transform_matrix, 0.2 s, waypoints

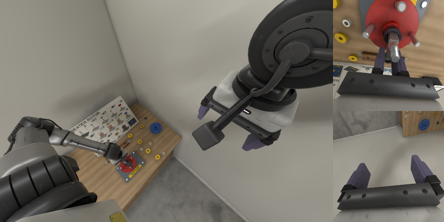R 379 27 742, 0 0 -100, 0 100 0, 94. L 132 381 133, 0 0 -100, -100 0 0, 19. Base. Camera 213 47 961, 41 37 -83, 67 -74 0
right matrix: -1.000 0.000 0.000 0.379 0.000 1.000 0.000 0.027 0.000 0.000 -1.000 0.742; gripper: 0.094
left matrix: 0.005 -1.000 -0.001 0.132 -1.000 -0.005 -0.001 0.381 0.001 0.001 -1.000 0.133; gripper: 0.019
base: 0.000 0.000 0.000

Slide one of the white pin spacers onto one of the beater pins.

left matrix: 0.005 -1.000 0.000 0.133 -1.000 -0.005 -0.001 0.380 0.001 0.000 -1.000 0.109; gripper: 0.013
